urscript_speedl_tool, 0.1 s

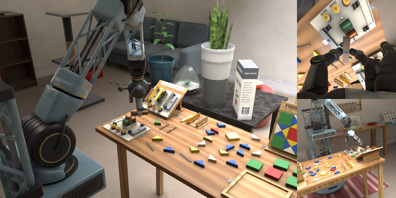R -64 650 1294, -1 99 10, -15 -10 98, 16, tips 0 -22 176, 30 105 171, 0 17 178, -30 106 171. Base. Camera 754, -1 41 91, 100 2 0

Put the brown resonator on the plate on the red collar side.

speedl(in_tool([0.185, 0.168, 0.033, 0.00, 0.12, -1.15]), a=5)
rq_move(253)
set_thumb([0.000, 0.000, 0.000])
set_index([0.000, 0.000, 0.000])
set_middle([0.000, 0.000, 0.000])
set_ring([0.000, 0.000, 0.000])
set_base([0.000, 0.000, 0.00])
